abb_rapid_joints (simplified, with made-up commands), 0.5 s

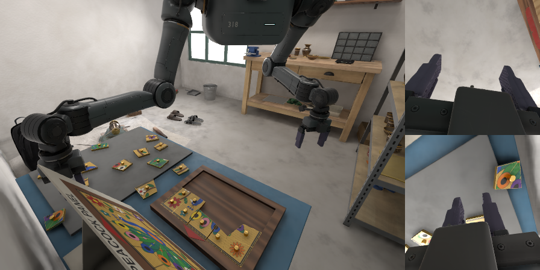R joints 14 13 48 76 -24 -96 -54, 393 -595 75, -1 1 -100, 46 -89 -1, 32. L joints -40 -4 3 127 15 -87 -20, 200 276 53, 0 0 -100, 0 -100 0, 94. Torso joints 489. Base. Camera 843 -272 496, -86 10 -49, 12 99 0
T_ROB_R: MoveAbsJ [14.3,13.1,48.4,75.8,-23.7,-96.0,-53.8], v10, fine, tool0;
T_ROB_R: g_MoveTo 32.0;
T_ROB_L: MoveAbsJ [-40.0,-4.0,3.3,127.0,15.1,-86.7,-20.2], v10, fine, tool0;
T_ROB_L: g_MoveTo 94.0;
Set_torso [489.1];
Set_base [0.0,0.0,0.0];

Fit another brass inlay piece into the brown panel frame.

T_ROB_R: MoveAbsJ [21.0,23.2,45.2,58.0,-29.7,-88.8,-65.0], v150, fine, tool0;
T_ROB_L: MoveAbsJ [-40.0,-3.9,3.4,127.0,15.1,-86.7,-20.2], v10, fine, tool0;
Set_base [0.0,0.2,0.0];
